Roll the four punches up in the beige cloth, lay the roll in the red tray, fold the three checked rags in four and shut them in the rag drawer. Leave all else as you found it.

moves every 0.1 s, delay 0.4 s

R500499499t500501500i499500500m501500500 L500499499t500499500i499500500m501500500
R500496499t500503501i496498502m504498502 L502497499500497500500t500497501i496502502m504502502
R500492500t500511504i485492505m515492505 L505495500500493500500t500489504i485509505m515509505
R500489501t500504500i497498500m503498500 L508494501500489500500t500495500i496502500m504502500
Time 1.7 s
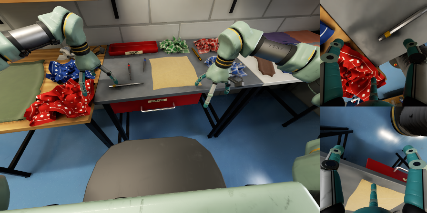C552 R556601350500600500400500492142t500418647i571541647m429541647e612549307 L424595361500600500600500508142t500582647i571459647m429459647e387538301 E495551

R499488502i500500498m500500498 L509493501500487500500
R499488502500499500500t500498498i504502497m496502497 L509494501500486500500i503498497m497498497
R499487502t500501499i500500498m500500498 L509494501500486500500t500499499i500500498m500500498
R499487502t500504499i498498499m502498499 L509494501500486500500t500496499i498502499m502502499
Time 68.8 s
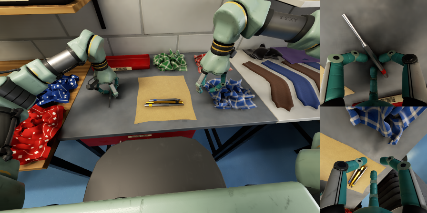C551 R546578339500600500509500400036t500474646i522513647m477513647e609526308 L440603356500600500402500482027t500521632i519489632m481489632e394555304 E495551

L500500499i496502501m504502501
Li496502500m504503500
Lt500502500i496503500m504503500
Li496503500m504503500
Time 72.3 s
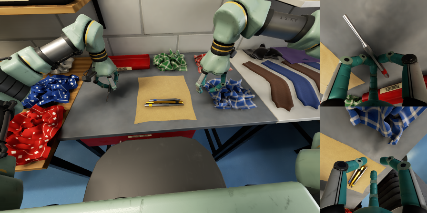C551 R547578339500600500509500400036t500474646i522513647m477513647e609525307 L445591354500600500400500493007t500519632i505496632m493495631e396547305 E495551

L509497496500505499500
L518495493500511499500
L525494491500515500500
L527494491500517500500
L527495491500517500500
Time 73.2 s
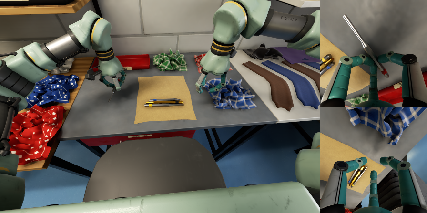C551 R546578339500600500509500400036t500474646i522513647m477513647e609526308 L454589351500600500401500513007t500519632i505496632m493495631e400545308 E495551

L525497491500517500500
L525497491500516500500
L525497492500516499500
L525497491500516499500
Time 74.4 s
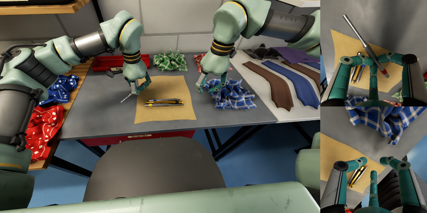C551 R546578339500600500509500400036t500474646i522513647m477513647e609526307 L479588344500600499423501564007t500519632i505496632m493495631e416542315 E495551

L521501492500515499500
L520501492500516500500
L520502492500516500500
L520503492500516500500e517505504
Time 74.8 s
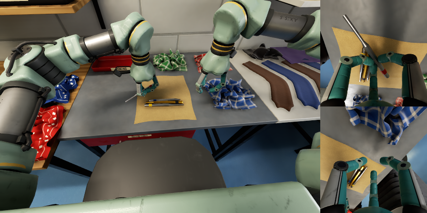C551 R546578339500600500509500400036t500474646i522513647m477513647e609526307 L486588341500600500436500577007t500519632i505496632m493495631e421541317 E495551

L520504492500516500500
L520505492500517500500
L519505492500517500500
L519505492500517499500
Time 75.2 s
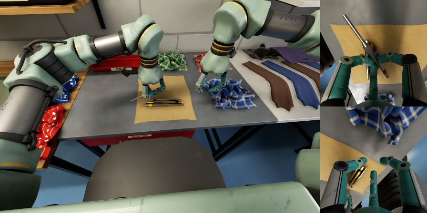C551 R546578339500600500509500400036t500474646i522513647m477513647e609525307 L493589339500600500451500587007t500519632i505496632m493495631e427541318 E495551

L518505492500517499500
L518506492500517499500
L518507492500517500500
L518507492501517500500
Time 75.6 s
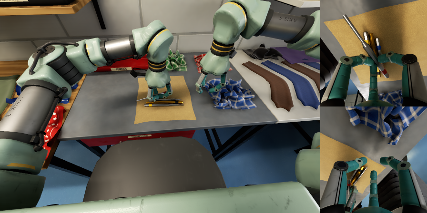C551 R546578339500600500509500400036t500474646i522513647m477513647e609526308 L500592337500600499469501595007t500519632i505496632m493495631e432542319 E495551

L517507493501516500500
L512504494500512500500
hold
hold
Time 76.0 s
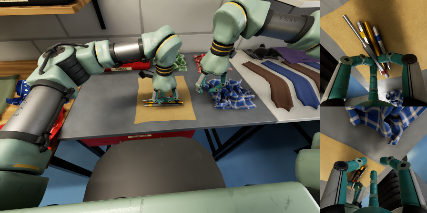C551 R546578339500600500509500400036t500474646i522513647m477513647e609526308 L506594334500600499488501599007t500519632i505496632m493495631e438543320 E495551

hold
hold
L499499499
L498500499
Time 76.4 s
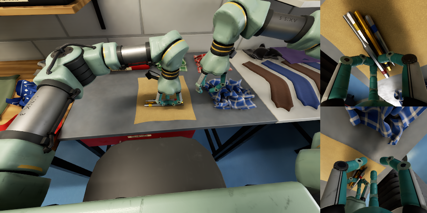C551 R546578339500600500509500400036t500474646i522513647m477513647e609526308 L509596333500600499498501600007t500519632i505496632m493495631e440543320 E495551

L498502499
L498503499501500499500
L498503499
L498503499
L499503499
L499503499
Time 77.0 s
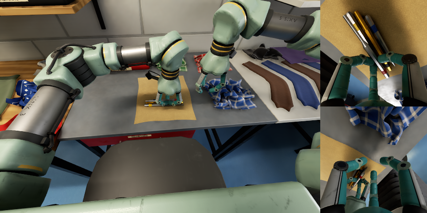C551 R546578339500600500509500400036t500474646i522513647m477513647e609526308 L509596333500600499498501600007t500519632i505496632m493495631e440543320 E495551

L499503499
L498503499
hold
L498500499501500500500
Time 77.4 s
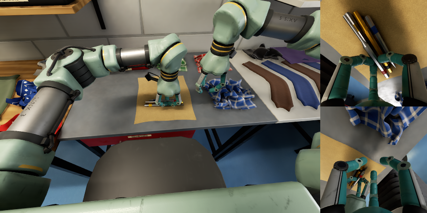C551 R546578339500600500509500400036t500474646i522513647m477513647e609526308 L508598333501600500498500600007t500519632i505496632m493495631e439545320 E495551

hold
hold
hold
Lt500496498i497503498m503502498
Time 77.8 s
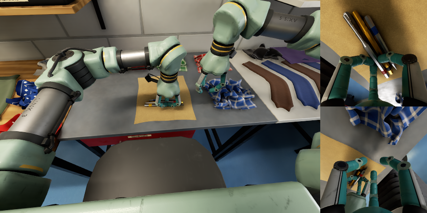C551 R546578339500600500509500400036t500474646i522513647m477513647e609526308 L508599333501600500498500600007t500519632i505496632m493495631e439545320 E495551

Lt500500501i499500500m501500500
Lt500502500i501499500m499499500
Lt500500499i500500499m500500499
L500499500500500501500t500501499i501500499m499500499
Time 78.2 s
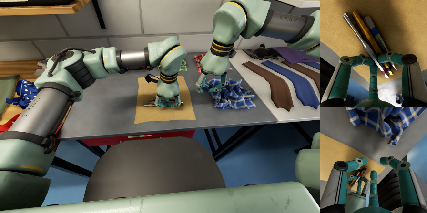C551 R546578339500600500509500400036t500474646i522513647m477513647e609526308 L508599333500600501498499600007t500519632i505496632m492495631e439545320 E495551

Lt500499499i500501499
L500498499t500508500i511494500m490495501
Lt500509500i516492500m490495501
Lt500506500i514494500m491495501
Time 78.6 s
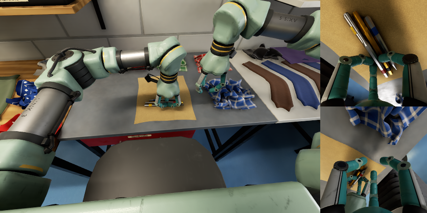C551 R546578339500600500509500400036t500474646i522513647m477513647e609526308 L508599333500600501498499600010t500521633i506494632m492494631e439545320 E495551

L499498499t500503500i507497500m494497501
L499497499t500499500
L499494499i501500500m497499500
L499491499t500499500
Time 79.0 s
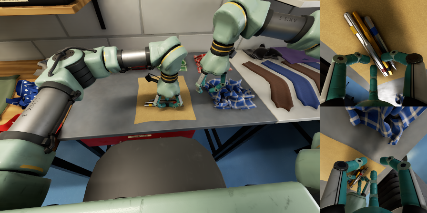C551 R546578339500600500509500400036t500474646i522513647m477513647e609526308 L508599333500600501498499600031t500529633i519489632m483490632e440545320 E495551

L499489499i502499500m498499500
L499487499t500498500
L499486499t500499500i502499500m498499500
L496486497
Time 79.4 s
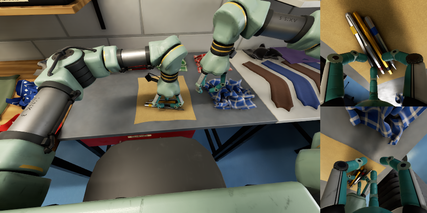C551 R546578339500600500509500400036t500474646i522513647m477513647e609526308 L508598334500600501498499600035t500528633i521488632m479488632e440544320 E495551

L492486496t500502500i502499500m498498500
L485486494
L478485492t500503500i503498500m497498500
L472484490m498499500
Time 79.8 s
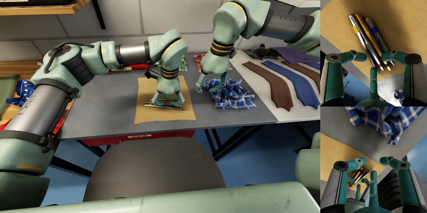C551 R546578339500600500509500400036t500474646i522513647m477513647e609526308 L508594333500600501498499600037t500527632i523487632m477487632e439541320 E495551

L470484489
L477488491
L486493494
hold
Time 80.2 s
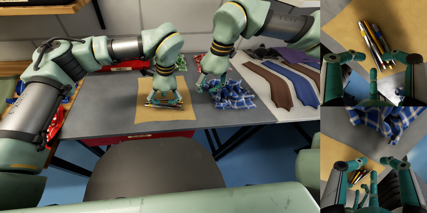C551 R546578339500600500509500400036t500474646i522513647m477513647e609526308 L502590331500600501498499600043t500530632i526485632m474485633e433538319 E495551

L498498498499501500500
L499499499
hold
hold
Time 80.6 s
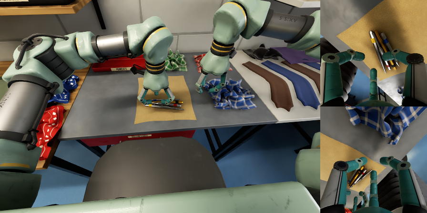C551 R546578339500600500509500400036t500474646i522513647m477513647e609526308 L497587329500600501498499600044t500530632i526485632m474485633e428536318 E495551

Lt500502502i502499502m498499502
Lt500512510i511494510m488493510
Lt500530515i527484515m472484515
Lt500541512i536479512m463479512
Lt500538504i532481505m468482504
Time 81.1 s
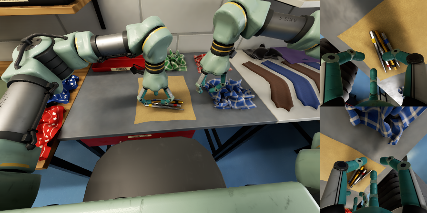C551 R546578339500600500509500400036t500474646i522513647m477513647e609526308 L496587329500600500499500600044t500530633i526485632m474485633e428536318 E495551

Li520488499m480489499
Lt500510498m491495498
Li503498499
hold
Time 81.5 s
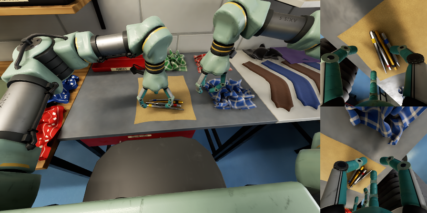C551 R546578339500600500509500400036t500474646i522513647m477513647e609526308 L496587329500600500499500600116t500566648i557467648m443467649e428536318 E495551

R498499496 L498498498500499500500t500498500i498501500m502501500
R495499492500501500500 L496498496
R493499488 L494498494500498500500t500495500i496503500m504502500
R491499487500502500500 L493499493t500497501i497502501m503502501
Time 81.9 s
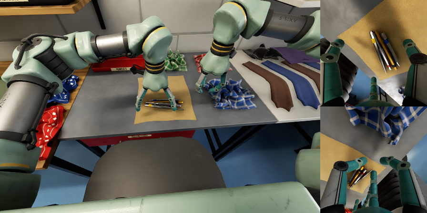C551 R546578339500600500509500400036t500474646i522513647m477513647e609526308 L496587329500600500499500600142t500581647i570459647m429459647e428536318 E495551

R491499486 L492499492500498500500t500494502i493505503m508504503
R490500486 L492499492500498500500t500497500i496502500m504502500
R491500486500501500500 L493499492500498500500i498501499m502501499
R490500486500502500500 L493499493500498499500t500499499
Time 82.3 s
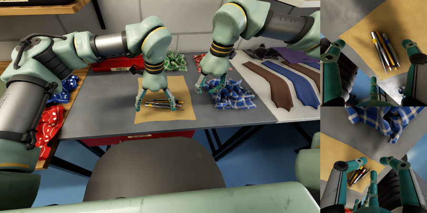C551 R545578337500600500508500400036t500474646i522513647m477513647e609526308 L495587328500600500498500600139t500577647i567461647m433461647e426537318 E495551

R491500487 L493499493500498499500t500493499i499501499m501501499
R491501487 L493499494t500497499i497502499m503502499
R491501488500501500500i501501500m499500500 L494499494500498500500t500493500i495503500m505503500
R491501488500501500500 L495499493t500498501i495503501m505503501
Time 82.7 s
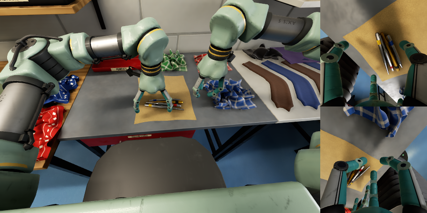C551 R542579332500600500507500400036t500474646i522513647m477513647e608526309 L493587326500600500495500600129t500574647i562464647m438464647e424537317 E495551

R491501489 L495499493500498500500t500499500i497501500m502501500
R491501489500501500500 L495500494t500494500i496502500m504502500
R491502489500501500500 L495500494t500491499i492504499m508505499e495505499
R491502489 L495500494500499500500t500491500i497502500m503502500e496505499
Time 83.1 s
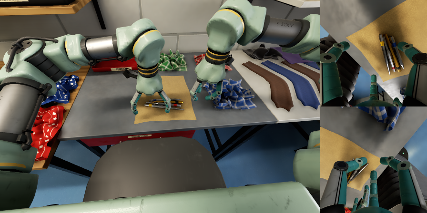C551 R540579329500600500505500400037t500474646i523513647m477513647e607527310 L491587325500600500493500600119t500567647i559466647m441466647e422538317 E495551

R491502490500501500500 L496500494t500493500i496502500m504502500e496505499
R491502490 L496499495501498500500t500495500i496503500m504502500e496504499
R491502491500501500500 L497499495t500495500i496502500m508504500
R492503491 L497499495t500495500i496502500m504502500
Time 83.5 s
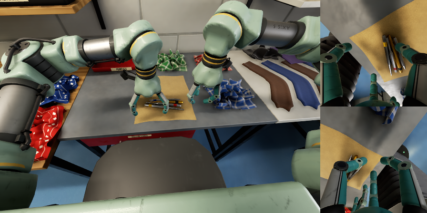C551 R537580325500600500504500400037t500474646i523514647m477513647e605528311 L490587323500600500492500600105t500560647i552470647m447470647e421539316 E495551

R492503492500501500500 L497500495t500494500i496502500m504503500
R492503492 L497500495t500495500i496503500m504503500
R491503493 L498500496500499500500t500494500i491505500
R491503493 L498500496i496503500m504502500
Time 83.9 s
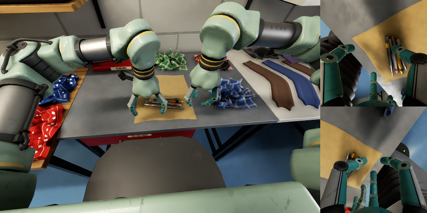C551 R534580322500600500503500400037t500474646i523514647m477513647e603528313 L489586321500600501490499600093t500553647i549472647m453472647e420538316 E495551

R492504494t500499500 L498500496t500495500i496502500m504502500
R492504494 L499500496t500496500i496503500m504502500
R492504494 L499500496t500495500m504502500
R492504495 L500500496i496502500m504502500
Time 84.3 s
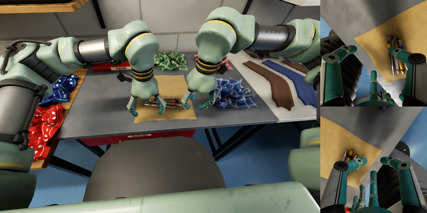C551 R532582320500600500502500400037t500474646i523514647m477513647e601529314 L488587320500600501490499599081t500546647i542476647m457475647e419539316 E495551

R492506495 L500502497t500496500i495502500m504502500
R492507495 L500503497t500497500i495502500m504503500
R492509495 L500505497t500496500i496503500m504503500
R492510496 L500506497i496503500m505503500
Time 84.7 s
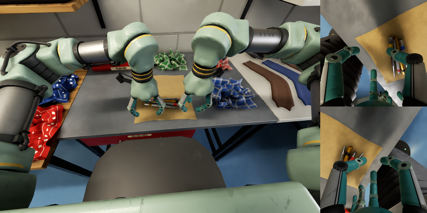C551 R529583319500600500502500400038t500473646i523514647m477513647e599530316 L488587319500600501489499599071t500541647i538478647m461477647e419539316 E495551

R492511496 L500508497t500496500i495503500m505502500
R493512496 L501509497m505502500
R493513496 L501509497t500496500i496502500m505503500
R493513497 L502509497i497502499m503502499
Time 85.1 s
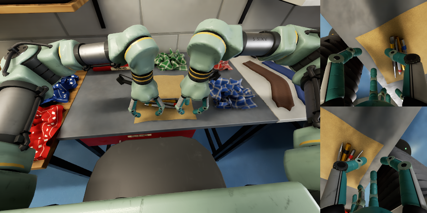C551 R527586317500600500502500400038t500473646i523514647m477513647e596532318 L488588319500600501489499599061t500537647i533481647m465480647e419541316 E495551

R493514497 L502510498t500494499i493504498m507504498
R493514497 L502510498t500499500i498501500m502501500
R494512498 L501509498t500496499i495503499m505503499
Lt500500501i501500501m500500501
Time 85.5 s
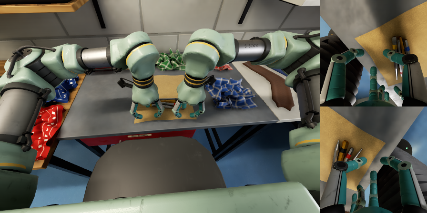C551 R524590317500600500502500400038t500473646i523514647m477513647e594535319 L488592318500600500489500599050t500533647i529484647m471483647e419543316 E495551

Lt500497499i497502499m503502499
Lt500501501i502499501m499499501
Lt500501500
hold
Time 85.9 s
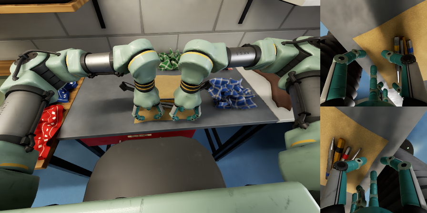C551 R522595316500600500502500400038t500473646i523514647m477513647e592538320 L489595318500600501489500599041t500529646i524486646m475486646e420545316 E495551

L500499499
R499501500500501499500 L500500499
R499503501 L500502499499500500500
R500504502 L500503499
R500504503 L500503499
R500503503 L500503499
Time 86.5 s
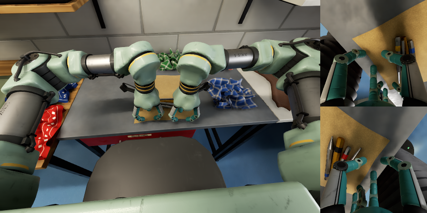C551 R522596316500600500502500400038t500473646i523514647m477513647e592538320 L489596317500600501489499599042t500529646i526486647m475485647e420546316 E495551

R500502502 L500502499
R500501501 L500502499
R500501501 L500501499
R499501501 L500501499
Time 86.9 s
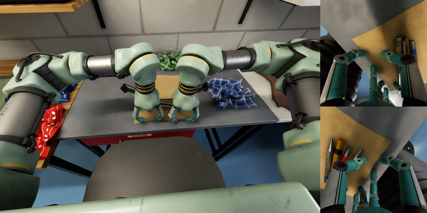C551 R522597317501600500501500400038t500473646i523514647m477513647e592539321 L489597317500600500489500599042t500529646i526486647m475485647e420546316 E495551

R499500501 L500501499
hold
hold
hold
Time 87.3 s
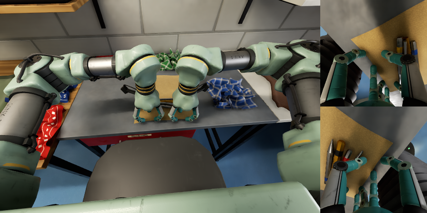C551 R522598318501600500501500400038t500473646i523514647m477513647e592539321 L489598317500600500489500599042t500529646i526486647m475485647e420547317 E495551

R500500500t500502500i497498499m503498499 Lt500497499i496502499m504503499
R500500501t500506498i492495497m508495497 L499500500t500491497i488507495m512507495
R500500501t500512496i484491493m516491493 L499501501t500482493i478513489m522513489
R500500502t500520491i476486486m524486486 L499501502t500475488i470517481m530517481
R499500502t500523488i473484481m527484481 L500501502t500478489i475514483m525514483
R500499499t500515493i483490489m517490489 L500499499t500511507i514491509m486491509
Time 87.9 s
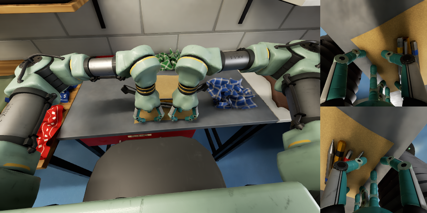C551 R522598319500600500501500400033t500475646i521512646m479512646e592539321 L489598318500600500489500599034t500526645i522488645m479488645e420547317 E495551

Rt500510496i486493492m515494492 Lt500506505i503495505m496496505
Ri486494492m514494492 Lt500496499i493502498m507503498
Rt500511494 Lt500479489i475514483m525515483
Ri486494490m514494490 Lt500480490i476514484m524514484
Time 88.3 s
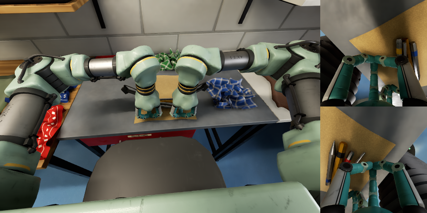C551 R522599319501600500501500400000t500491640i505501638m494501638e592540321 L489599318500600500489500599000t500510640i507498638m494498638e420548316 E495551

Rt500489504i511508507m489509507 Lt500507505i509494507m491494507
Rt500488504i514510507m486510507 Lt500514504i515490506m485490506
Li514491505
Ri508505503 Lt500510502
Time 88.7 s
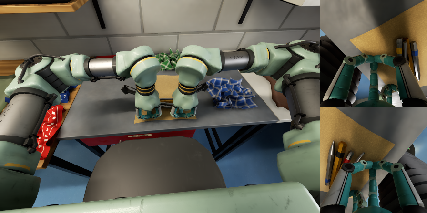C551 R522599319501600500501500400000t500491642i505501639m494501639e592540321 L489599318500600500489500599000t500508642i505498640m495498641e420548317 E495551

Rt500497501 Lt500506502i506496502m493496502
R499499499t500501501i500500501m500500501 L499499499t500500501i500500501m500500501
R499497498t500503501i497499501m503499501 L499498499t500497501i498501501m502501501
R499495497t500502499i497498499m503499499 L499495499t500498499i497502499m503501499
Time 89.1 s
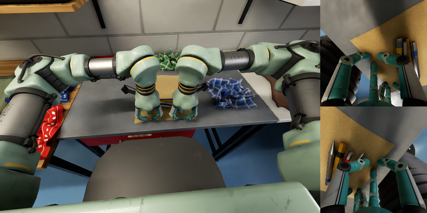C551 R522598319500600500501500400024t500480646i517510646m483509646e592540321 L489598318500600500489500599024t500521645i517490645m483491646e420547317 E495551

R499493497t500512495i484491492m516492492 L499494500t500487494i483509491m517509491
R499493497t500517491i479488487m521488487 L499493500501500500500t500482491i478513486m523513486
R500495497t500511495i487492492m513492492 Lt500488495i486508492m514508492
R500497497t500496502i503502502m497502502 L499497500t500504502i503498502m497498502
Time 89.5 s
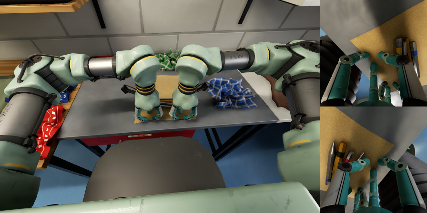C551 R522598319501600500501500400020t500482646i516509646m484509646e592539321 L489598318500600500489500599022t500520646i516491646m483491646e420547317 E495551

Rt500489504i511507505m489507505 Lt500512505i512492506m488492506
Rt500489504i512508505m488508505 Lt500512505i513491506m487492506
Rm491506504
Lt500503501
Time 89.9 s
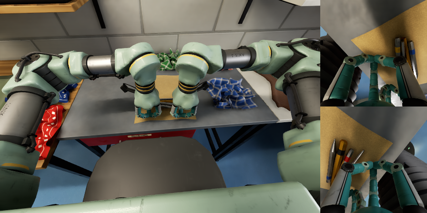C551 R522596318501600500501500400000t500490642i506503641m494503641e592538321 L489597318500600500489500599000t500510642i506498641m494497641e420546316 E495551

Rm498501501
Rt500497500i502502500m497502500 Lt500503500i503499500m497498500
hold
Rm498501500 Li502499500
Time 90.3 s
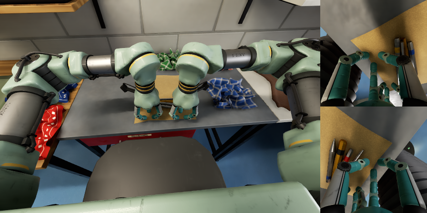C551 R522596318501600500501500400025t500479646i518510646m482510646e592538321 L489597318500600500489500599027t500522647i519489647m481490647e420546316 E495551

R499499498 L500499500
Rt500498500i503501500m498501500 Lt500503500i503498500m498498500
Lm497498500
hold
R500499499
Rt500498500i502501500m498501500 Lt500503500i502498500m498499500
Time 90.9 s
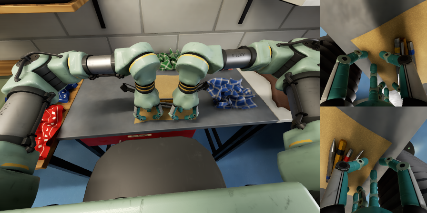C551 R522596318501600500501500400030t500477646i520512646m480512646e592538321 L489597318500600500489500599033t500524647i521488647m479488647e420546316 E495551

Li502498500m498499500
R500500499 Li502499500
hold
hold
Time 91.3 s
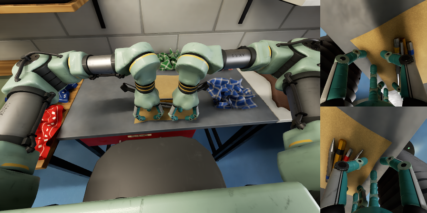C551 R522596318501600500501500400035t500475646i522513646m478513646e592538321 L489597319500600500489500599040t500528647i524486647m476486647e420546316 E495551

L500500499
hold
R499500500 L500501499
R499501502 L499502499
